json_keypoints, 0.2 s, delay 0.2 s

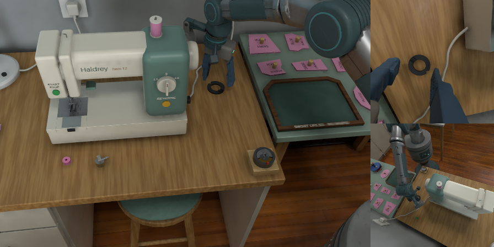R 674 -336 44, 7 1 -100, 99 12 7, 69. Camera 361 473 833, 27 -58 -77, -88 -47 4
{"arm": {"points": [666.5, -336.7, 163.2, 630.6, -341.0, 40.6, 718.3, -330.1, 46.4]}}

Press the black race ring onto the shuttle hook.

{"arm": {"points": [664.3, -336.4, 132.7, 628.4, -340.9, 10.1, 716.1, -329.8, 16.0]}}
